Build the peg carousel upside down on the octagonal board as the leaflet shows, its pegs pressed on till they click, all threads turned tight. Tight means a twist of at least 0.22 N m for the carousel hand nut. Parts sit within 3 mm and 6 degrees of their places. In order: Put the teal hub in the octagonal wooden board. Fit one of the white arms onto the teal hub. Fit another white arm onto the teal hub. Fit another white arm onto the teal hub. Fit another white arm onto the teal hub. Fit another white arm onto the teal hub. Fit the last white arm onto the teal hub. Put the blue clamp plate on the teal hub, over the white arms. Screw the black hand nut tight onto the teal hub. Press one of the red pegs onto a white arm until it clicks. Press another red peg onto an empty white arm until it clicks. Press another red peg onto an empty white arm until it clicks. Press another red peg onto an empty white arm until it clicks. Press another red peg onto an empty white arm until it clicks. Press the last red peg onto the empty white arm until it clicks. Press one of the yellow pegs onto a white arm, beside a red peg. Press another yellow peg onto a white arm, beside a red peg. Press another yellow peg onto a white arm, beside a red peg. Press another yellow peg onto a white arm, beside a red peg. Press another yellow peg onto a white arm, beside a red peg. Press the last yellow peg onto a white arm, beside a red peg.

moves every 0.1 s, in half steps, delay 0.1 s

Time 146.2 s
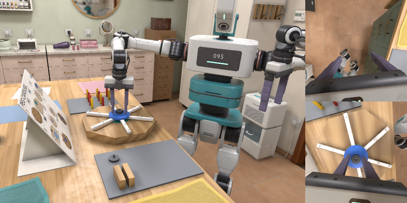C522 R465623510499600500599501514049e457550584 L616587461500600500424500435115e687541471

R500498500502380499500
R500500500502380499500
R500502500500382500500
R500500500499382498500e501496502
R500500500502386499500
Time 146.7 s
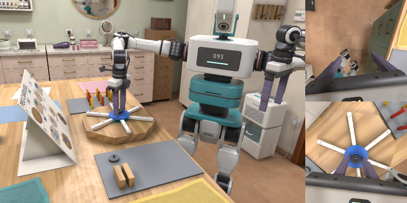C522 R465623510499600500530500595049e457550584 L616587461500600500424500435115e687541471

R499498498500398500500
R500500500500428500460
R501500502500466500460
R500500500500492500460
R500500500500500500460
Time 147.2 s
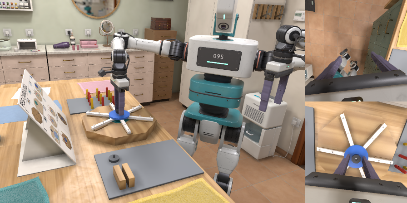C522 R465623510500600500456500590041e457550585 L616587461500600500424500435115e687541471

hold
hold
R500500500500522500500
R500500500500556500500
R500500500500588500500
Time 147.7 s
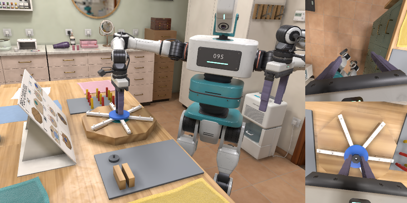C522 R465623510500600500467500594033e457550585 L616587461500600500424500435115e687541471

R500500500500608500500e501496496
R500500500500616500500
R500500500500618500500
R498500501500620500500e501494502
R498500501498620501500
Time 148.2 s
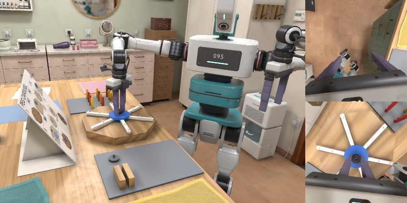C522 R465623510500600500563500577033e457550584 L616587461500600500424500435115e687541471

R501500502498620501500
R501502502500620500500
R501502502500620500500
R501502502501618502500e500496500
R501502502500618500500
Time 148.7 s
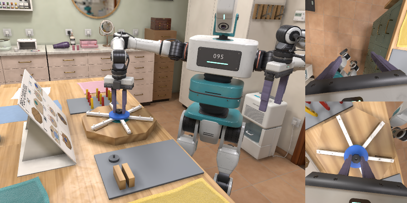C522 R465623510500600500597500476033e457549584 L616587461500600500424500435115e687541471

R501502502500620500500
R501502502501620502500e501494502
R501502502501620502500
R501502502501620502500
R501502502501620502500
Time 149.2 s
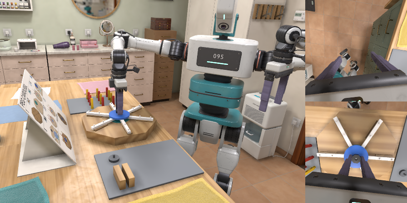C522 R465623510500600500521500402033e458548584 L616587461500600500424500435115e687541471

R503502501500620500500e501494502
R503502501500618500500
R502502499501612502500
R502502499501600502500
R502502499500572500500
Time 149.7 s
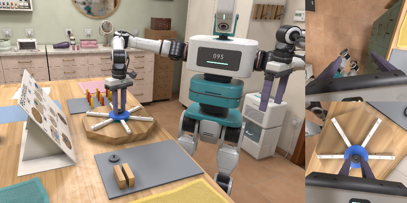C522 R465623510499600500423499436033e458548584 L616587461500600500424500435115e687541471

R500502500500534500500
hold
hold
R500502500500500500516
hold
hold
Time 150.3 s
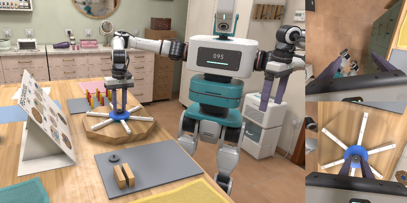C522 R465623510500600499410500456033e458549585 L616587461500600500424500435115e687541471

hold
hold
hold
R500498500501494502500
R500498500501462502500
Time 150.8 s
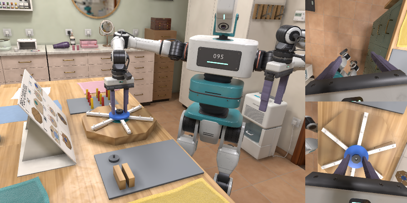C522 R465623510500600500410500456049e458549585 L616587461500600500424500435115e687541471

R500500500502428499500e501494496
R500500500502402499500
R499500498500388500500
R500500500500382500500
R500500500500380500500e501498502
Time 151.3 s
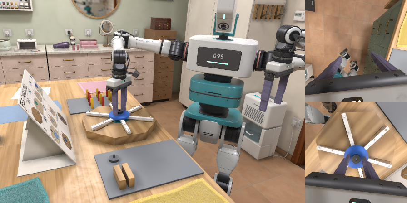C522 R465623510499600500460500409049e458548584 L616587461500600500424500435115e687541471

R500500500500380500500
R500500500502380499500
R501500502502380499500
R500500500500382500500
R500500500500382500500e500500500
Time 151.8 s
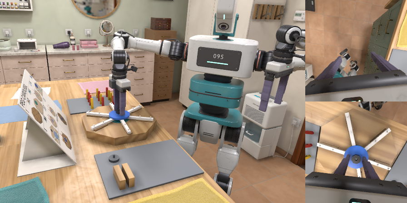C522 R465623510499600501565501424049e458549584 L616587461500600500424500435115e687541471

R500500500502380499500
R499500498500380500500
R500502500500380500500e501498502
R500500500502380499500
R500498500502382499500
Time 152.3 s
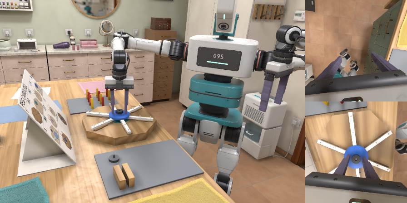C522 R465623510499600500597501526049e458549584 L616587461500600500424500435115e687541471

R500500500501382497500
R500500500499380498500e500502500
R500500500500380500500
R500500500500382500500
R500500500500394500500e500500500
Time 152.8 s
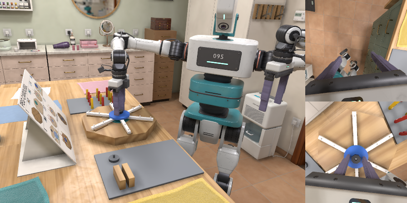C522 R465623510500600500519500598049e457550584 L616587461500600500424500435115e687541471

R500500500500412500460
R500500500500446500460
R501502502503480501460
R500500500
R500500500500502500460
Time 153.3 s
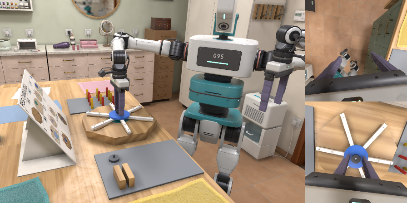C522 R465623510500600500455500590045e457550584 L616587461500600500424500435115e687541471

R500500500500502500490
R500500500500506500490
R500500500500536500490
R500500500498574501500
R500500500498600501500e501496502
